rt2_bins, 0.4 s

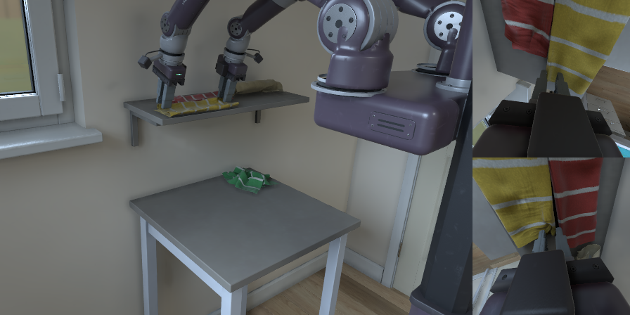R 639 -9 1144, 28 -1 -96, 96 -2 28, 21. L 644 213 1148, 30 0 -96, -95 3 -30, 20. Base. Camera -332 803 1407, 70 -63 -35, -66 -75 5

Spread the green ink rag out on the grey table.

0 130 129 138 128 128 128 191 130 128 139 128 129 128 191 128 128 128
